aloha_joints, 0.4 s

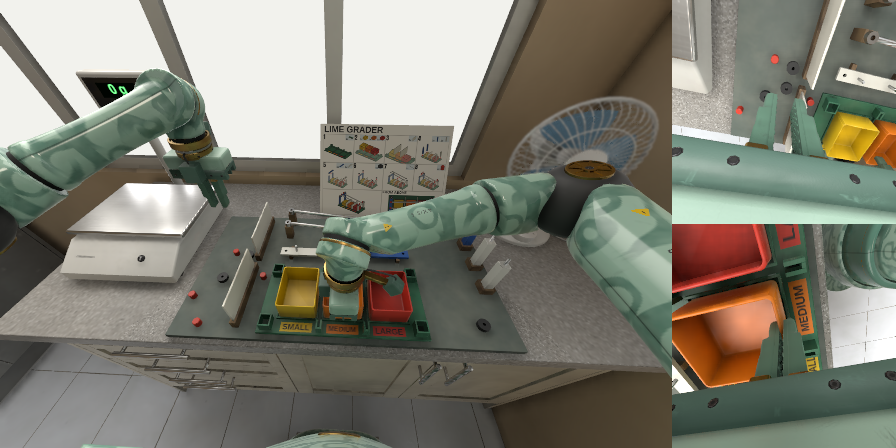R joints 94 12 -106 110 -122 89 -17, 343 -2 73, -1 0 -100, -100 0 1, 2. L joints 88 46 -72 87 131 -130 -94, 521 289 213, 1 0 -100, 0 -100 0, 16. Torso joints 401. Base. Camera 128 4 532, 72 3 -70, 4 -100 0
[1.543, 0.798, -1.253, 1.514, 2.291, -2.264, -1.635, 0.14, 1.639, 0.212, -1.856, 1.921, -2.128, 1.552, -0.303, 0.02, 0.401, 0.000, 0.000, 0.000]

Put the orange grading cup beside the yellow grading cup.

[1.543, 0.798, -1.253, 1.514, 2.291, -2.264, -1.635, 0.14, 1.632, 0.213, -1.862, 1.921, -2.136, 1.545, -0.298, 0.00, 0.401, 0.000, 0.000, 0.000]
